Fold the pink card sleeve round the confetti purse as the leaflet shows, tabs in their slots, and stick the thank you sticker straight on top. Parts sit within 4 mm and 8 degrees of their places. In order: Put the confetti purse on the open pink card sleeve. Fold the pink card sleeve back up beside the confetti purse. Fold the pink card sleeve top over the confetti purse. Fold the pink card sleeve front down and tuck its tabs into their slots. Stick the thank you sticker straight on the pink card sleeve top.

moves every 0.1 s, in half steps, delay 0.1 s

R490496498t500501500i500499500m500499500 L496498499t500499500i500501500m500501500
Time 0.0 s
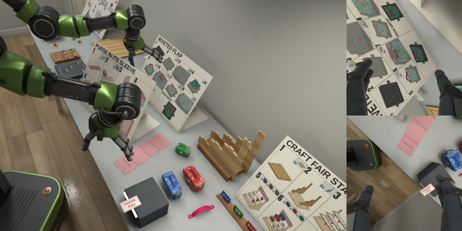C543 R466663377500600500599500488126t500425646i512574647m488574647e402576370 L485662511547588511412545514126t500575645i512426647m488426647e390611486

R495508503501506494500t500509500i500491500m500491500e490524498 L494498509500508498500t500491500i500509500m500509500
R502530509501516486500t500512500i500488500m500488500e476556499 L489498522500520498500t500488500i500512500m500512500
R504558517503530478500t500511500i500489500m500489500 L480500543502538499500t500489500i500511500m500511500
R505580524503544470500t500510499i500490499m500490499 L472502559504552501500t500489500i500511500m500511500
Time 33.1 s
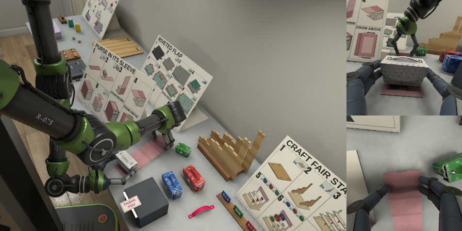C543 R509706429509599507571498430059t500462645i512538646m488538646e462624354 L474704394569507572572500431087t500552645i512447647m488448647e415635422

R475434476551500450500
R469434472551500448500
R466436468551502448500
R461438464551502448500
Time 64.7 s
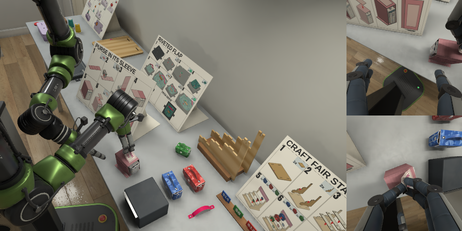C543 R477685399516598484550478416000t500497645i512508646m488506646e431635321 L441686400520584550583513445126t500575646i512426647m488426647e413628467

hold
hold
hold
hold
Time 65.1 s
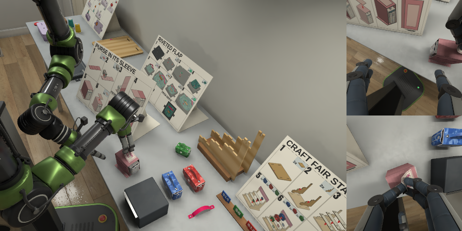C543 R477686399514598487550482416000t500497645i512508646m488506646e431635320 L441686400520584550583513445126t500575646i512426647m488426647e413628467

hold
R497500497
hold
hold
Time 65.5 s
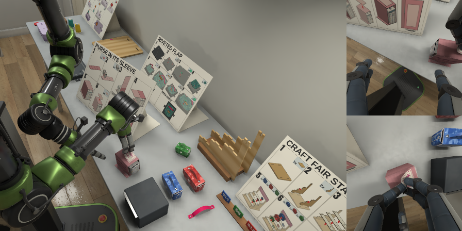C543 R477686399514598487550482416000t500497645i512508646m488506646e430635320 L441686400520584550583513445126t500575646i512426647m488426647e413628467

hold
R497500497500504500500
R495500495500508498500
hold
hold
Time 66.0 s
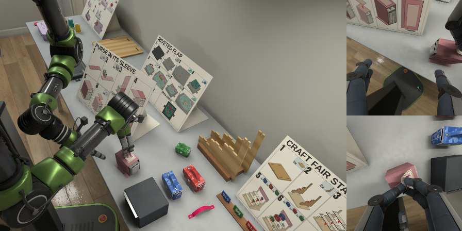C543 R476686399514598487549482415000t500497645i512508646m488506646e430635319 L441686400520584550583513445126t500575646i512426647m488426647e413628467

R499498498
hold
hold
hold
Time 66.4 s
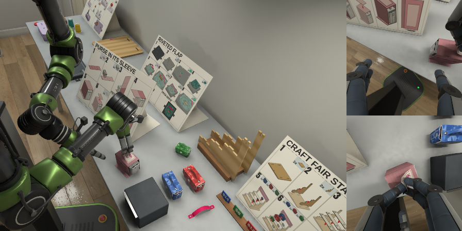C543 R476685398514598487547481414000t500497645i512508646m488506646e430635319 L441686400520584550583513445126t500575646i512426647m488426647e413628467

R498504500505500505500
R498508501512500511500
R498512501515500516500
R498512501516500518500
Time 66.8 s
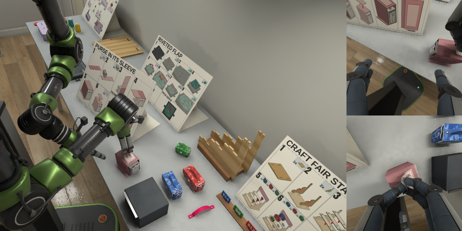C543 R476686399511599489548485413000t500497645i512508646m488506646e429635318 L441686400520584550583513445126t500575646i512426647m488426647e413628467

R498512500518500519500
R498512500518500519500
R499510498517500516500
R500508498515500516500
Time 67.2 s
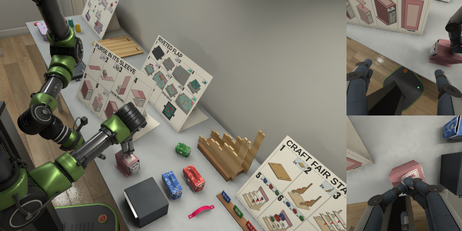C543 R476688399501600499549499413000t500497645i512508646m488505646e429635318 L441686400520584550583513445126t500575646i512426647m488426647e413628467

R501508496513500513500t500503499m500496498
R500508498513500513500
R500508498513500513500
R500508498513500513500
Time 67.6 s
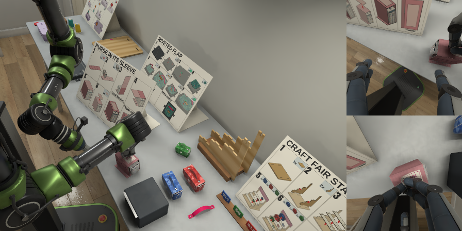C543 R476690399492599508548511413000t500496645i512508646m488505646e428635318 L441686400520584550583513445126t500575646i512426647m488426647e413628467

R500510498
R500512498507500506500
R499510498
R499508498t500505498i500499501
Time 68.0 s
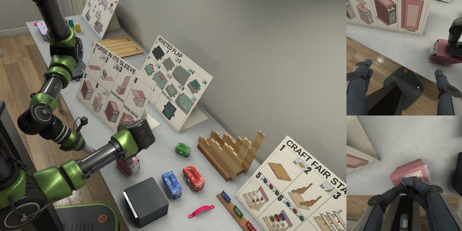C543 R476691399486598514547519414000t500496646i512507645m488505646e428635318 L441686400520584550583513445126t500575646i512426647m488426647e413628467

Rt500506497
Rt500507497i500499501m500496499
R498504500
hold
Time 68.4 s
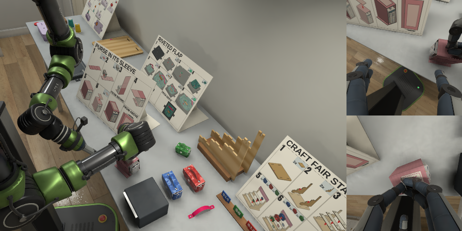C543 R476692399485598515547520414000t500495646i512506645m488504646e428635318 L441686400520584550583513445126t500575646i512426647m488426647e413628467

R498506500500498498500t500504498m500498499
R496512499504498493500t500499500i500499500m500500499
R497514497505500489500t500498500i500502500m500502500
Rt500497500i500503500m500504500
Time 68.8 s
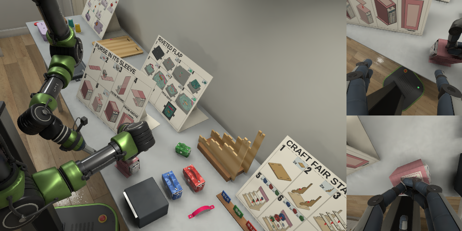C543 R476692399487598516548520415000t500495646i512506645m488504646e428635318 L441686400520584550583513445126t500575646i512426647m488426647e413628467

Rt500495500i500505500m500505500
Ri500506501m500506501
R498510500t500494502i500506502m500507502
Rt500494502i500507502m500508502
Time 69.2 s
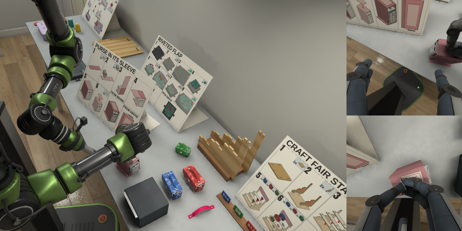C543 R476693399490598518548520415000t500494644i512507643m488504644e426635316 L441686400520584550583513445126t500575646i512426647m488426647e413628467

Rt500490501i500499500m500499500
Rt500486501i500499500m500499500
Rt500488499
Rt500487499i500502501m500502501
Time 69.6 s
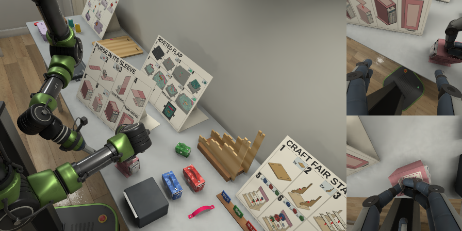C543 R476693399490598518548520415000t500489644i512505642m488503643e426635316 L441686400520584550583513445126t500575646i512426647m488426647e413628467

Rt500485500i500504502m500504502
Rt500481502i500506503m500506503
Rt500478502
Rt500486501
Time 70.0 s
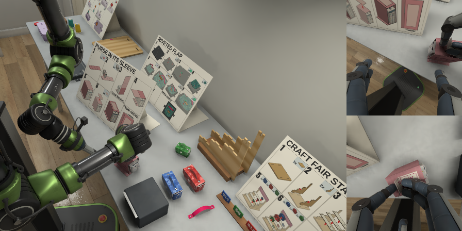C543 R476693399490598517548520415012t500473644i512503641m488501642e426635316 L441686400520584550583513445126t500575646i512426647m488426647e413628467

hold
hold
hold
R499494498500498500500
R498486500500496500500
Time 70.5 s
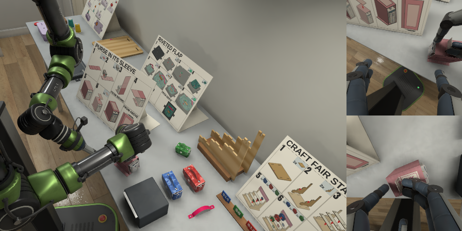C543 R476693399490598518548520415026t500459645i512504642m488502642e426635316 L441686400520584550583513445126t500575646i512426647m488426647e413628467

R500484500500488500500
R501488502500476500500t500504501
R503494503500468500500
R503496503500466500500
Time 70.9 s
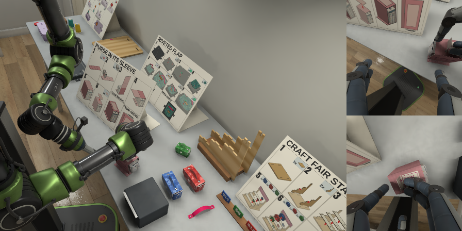C543 R476691399489598517554520418030t500460645i512508644m488506644e427635318 L441686400520584550583513445126t500575646i512426647m488426647e413628467

R503498503500466500500
R503498503500468500500
R501498502500476500500
hold
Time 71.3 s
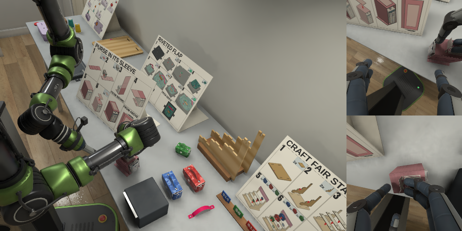C543 R476691400486598515569520431027t500463646i512508644m488506644e432635322 L441686400520584550583513445126t500575646i512426647m488426647e413628467

hold
hold
R502504492500492500500
R505506489500486500500
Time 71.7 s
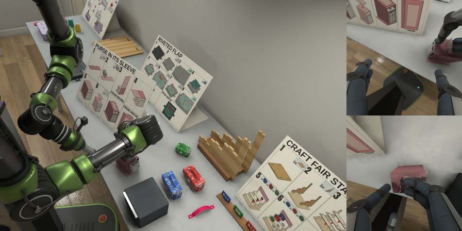C543 R477691400485598514573520435027t500463646i512508644m488506644e434635323 L441686400520584550583513445126t500575646i512426647m488426647e413628467

R504510491
R501512494498492500500
hold
hold
